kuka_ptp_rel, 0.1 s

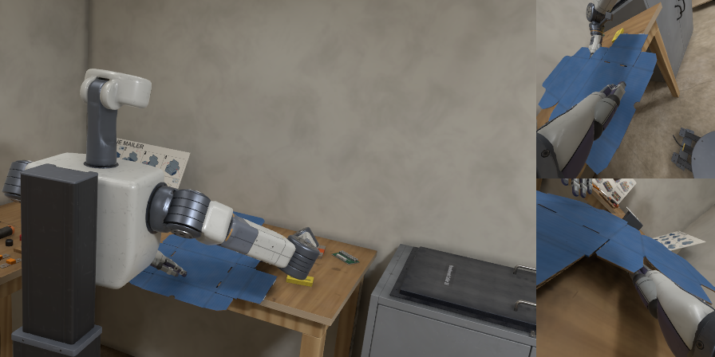R joints 53 47 -61 61 122 -66 -90, 601 -277 820, 10 25 -96, 13 96 26, 28, tips 55 104 75, 27 144 97, 4 150 106, -17 145 97, -39 120 88. L joints 61 26 -99 138 22 -82 70, 300 -30 858, 1 0 -100, -72 69 -1, 30, tips 55 -104 74, 26 -144 96, 4 -154 102, -17 -145 98, -40 -123 85. Torso joints 689. Base. Camera -1101 -705 1630, 94 24 -26, 27 -96 10

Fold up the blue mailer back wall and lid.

R: PTP_REL {A1 0.01, A2 0.00, A3 -0.02, A4 0.06, A5 -0.03, A6 0.04, A7 0.06}
L: PTP_REL {A1 -1.96, A2 -1.71, A3 -0.25, A4 -2.31, A5 -5.16, A6 -1.98, A7 2.92}
